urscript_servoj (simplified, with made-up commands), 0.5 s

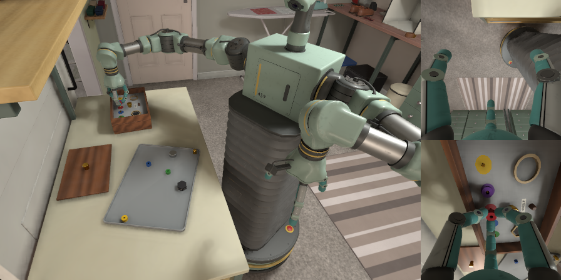R joints 62 80 -63 71 -128 106 21, 395 -652 94, 0 0 -100, -43 90 0, 15, tips 0 -15 147, 14 8 147, -14 8 147. L joints 102 60 -82 129 -117 124 -62, 363 268 241, 0 0 -100, 0 -100 0, 142, tips 0 82 147, 71 -41 147, -71 -41 147. Torso joints 390. Base. Camera 802 388 764, -53 -53 -66, -72 69 3
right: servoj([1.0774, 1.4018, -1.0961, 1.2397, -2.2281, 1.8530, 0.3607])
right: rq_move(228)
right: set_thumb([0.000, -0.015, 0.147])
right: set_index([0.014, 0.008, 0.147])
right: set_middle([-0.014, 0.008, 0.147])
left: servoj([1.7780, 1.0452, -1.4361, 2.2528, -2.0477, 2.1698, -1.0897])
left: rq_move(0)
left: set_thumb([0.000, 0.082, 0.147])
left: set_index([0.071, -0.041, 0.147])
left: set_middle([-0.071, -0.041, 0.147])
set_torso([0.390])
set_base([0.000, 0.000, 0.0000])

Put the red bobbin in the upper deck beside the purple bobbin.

right: servoj([1.0701, 1.4031, -1.0956, 1.2479, -2.2236, 1.8442, 0.3720])
right: rq_move(255)
right: set_thumb([0.000, -0.007, 0.143])
right: set_index([0.004, 0.004, 0.142])
right: set_middle([-0.003, 0.001, 0.141])
